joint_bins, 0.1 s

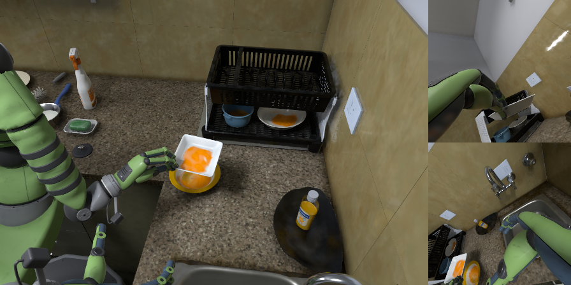R joints -5 -1 2 119 34 26 23, 555 -100 1199, 6 89 -45, 89 -25 -38, 118, tips 15 -28 141, 23 110 144, 6 110 144. L joints -58 39 -30 140 72 -95 -15, 541 218 1069, 66 62 -43, -32 -29 -90, 1, tips 14 -32 146, 23 -46 144, 6 -49 144. Torso joints 438. Camera 726 -355 1714, -8 72 -68, 99 12 0

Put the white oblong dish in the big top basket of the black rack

128 128 128 128 128 128 128 255 128 128 128 128 128 128 128 128 128 132 120 121 125 116 133 121 0 128 128 128 128 128 128 128 128 128 128
